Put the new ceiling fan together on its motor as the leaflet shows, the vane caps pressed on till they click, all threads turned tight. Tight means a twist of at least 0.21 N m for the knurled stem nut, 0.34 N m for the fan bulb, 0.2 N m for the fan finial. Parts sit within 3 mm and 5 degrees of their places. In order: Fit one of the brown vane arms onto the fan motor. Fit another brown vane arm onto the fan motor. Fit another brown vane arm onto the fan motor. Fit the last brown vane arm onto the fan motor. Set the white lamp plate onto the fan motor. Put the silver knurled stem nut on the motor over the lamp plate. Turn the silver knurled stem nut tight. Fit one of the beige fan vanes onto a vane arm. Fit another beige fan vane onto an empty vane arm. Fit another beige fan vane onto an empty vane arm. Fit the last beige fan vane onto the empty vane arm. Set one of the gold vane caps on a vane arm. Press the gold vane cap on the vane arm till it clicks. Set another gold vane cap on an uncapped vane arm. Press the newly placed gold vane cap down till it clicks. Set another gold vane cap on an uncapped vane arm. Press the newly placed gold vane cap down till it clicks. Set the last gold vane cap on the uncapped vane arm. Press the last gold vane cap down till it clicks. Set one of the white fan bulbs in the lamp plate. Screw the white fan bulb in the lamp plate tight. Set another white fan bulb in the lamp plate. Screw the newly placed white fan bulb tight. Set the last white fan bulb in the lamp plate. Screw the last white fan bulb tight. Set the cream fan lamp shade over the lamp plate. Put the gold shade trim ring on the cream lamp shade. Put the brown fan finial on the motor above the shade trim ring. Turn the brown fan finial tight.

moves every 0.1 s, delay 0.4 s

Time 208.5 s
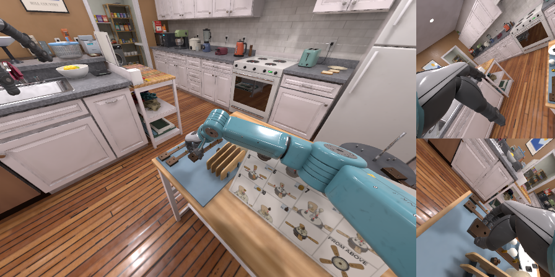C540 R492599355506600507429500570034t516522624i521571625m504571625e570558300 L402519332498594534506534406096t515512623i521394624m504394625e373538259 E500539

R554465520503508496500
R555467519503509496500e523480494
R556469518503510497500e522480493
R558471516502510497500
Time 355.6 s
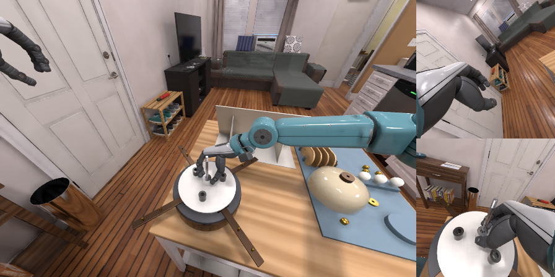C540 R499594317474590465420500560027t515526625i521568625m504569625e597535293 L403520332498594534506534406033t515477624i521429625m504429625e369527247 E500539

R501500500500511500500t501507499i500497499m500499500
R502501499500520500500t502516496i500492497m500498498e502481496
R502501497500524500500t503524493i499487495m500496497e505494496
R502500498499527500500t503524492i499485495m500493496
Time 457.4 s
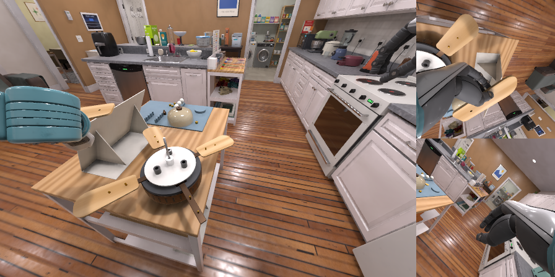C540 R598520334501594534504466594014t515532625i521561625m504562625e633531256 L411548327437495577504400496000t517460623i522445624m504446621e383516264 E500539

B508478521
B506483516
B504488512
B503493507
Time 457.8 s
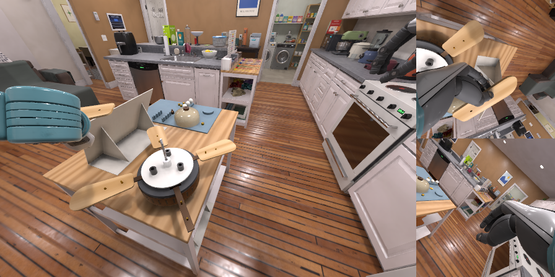C540 R598520334501594534504466594014t515532625i521561625m504562625e632531255 L411548327437495577504400496000t517460623i522445624m504446621e382516264 E500539

hold
hold
hold
hold
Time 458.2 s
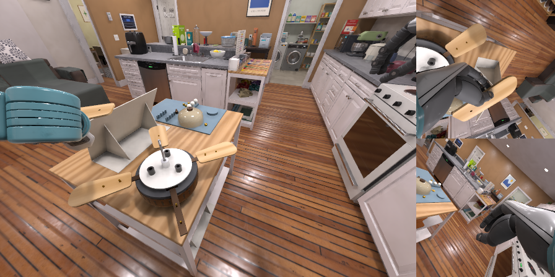C540 R598520334501594534504466594014t515532625i521561625m504562625e631531254 L411548327437495577504400496000t517460623i522445624m504446621e381516265 E500539

hold
hold
hold
hold
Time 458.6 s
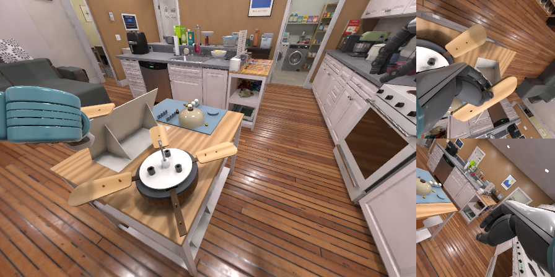C540 R598519334501594534504466594014t515532625i521561625m504562625e631531254 L411548327437495577504400496000t517460623i522445624m504446621e381516265 E500539

B501497503
B502493508
B503488513
B504482518
B505477523
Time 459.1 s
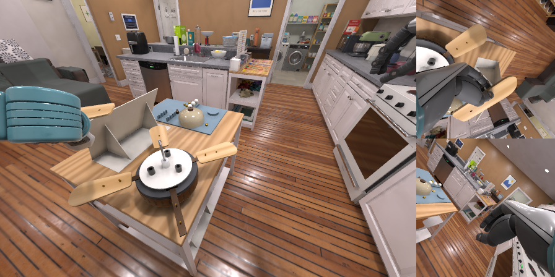C540 R598520334501594534504466594014t515532625i521561625m504562625e631531253 L411548327437495577504400496000t517460623i522445624m504446621e381516265 E500539

B507473528
B508469533
B509465538
B511461542
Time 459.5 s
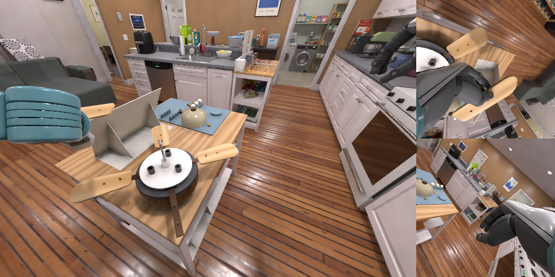C540 R598519334501594534504466594014t515532625i521561625m504562625e631531254 L411548327437495577503400496000t517460623i522445624m504446621e381516265 E500539

B512457546
B513453550
B514449554
B515446557
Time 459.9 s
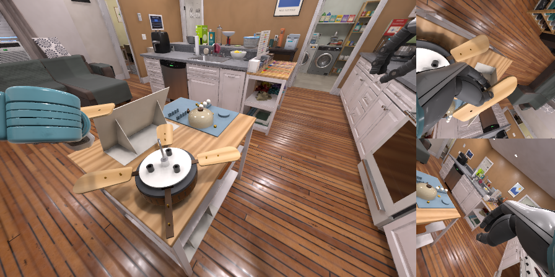C540 R598519334501594534504466594014t515532625i521561625m504562625e631531254 L411548327437495577503400496000t517460623i522445624m504446621e381516265 E500539

B516443560
B518441563
B519439566
B519436568
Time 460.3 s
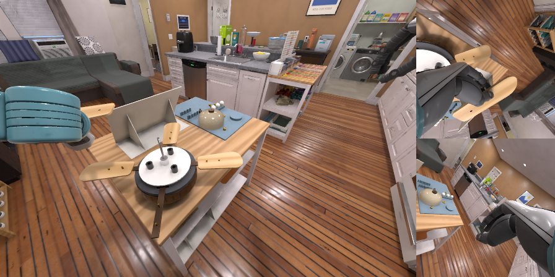C540 R598519334501594534504466594014t515532625i521561625m504562625e631531254 L411548327437495577504400496000t517460623i522445624m504446621e381516265 E500539

B519434570
B520433572
B521432573
B521431574
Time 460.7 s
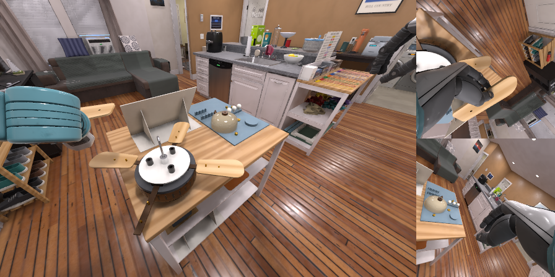C540 R598519334501594534504466594014t515532625i521561625m504562625e631531253 L411548327437495578503400496000t517460623i522445624m504446621e381516265 E500539

B521430575
B521430575
B521431574
B521431574
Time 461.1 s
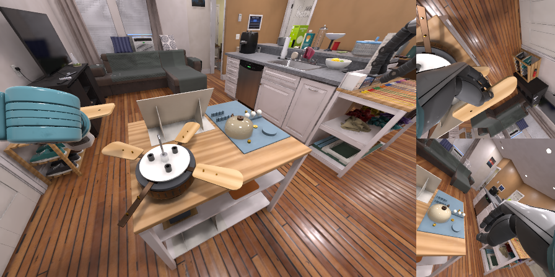C540 R598520334501594534504466594014t515532625i521561625m504562625e631531254 L411548327437495578504400496000t517460623i522445624m504446621e381516265 E500539

B521432573
B520433572
B519434570
B519436569
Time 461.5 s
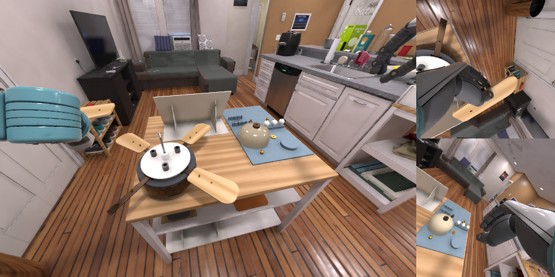C540 R598520334501594534504466594014t515532625i521561625m504562625e628531249 L411548327437495578504400496000t517460623i522445624m504446621e379516267 E500539

B519438567
B517440564
B516443560
B515446557
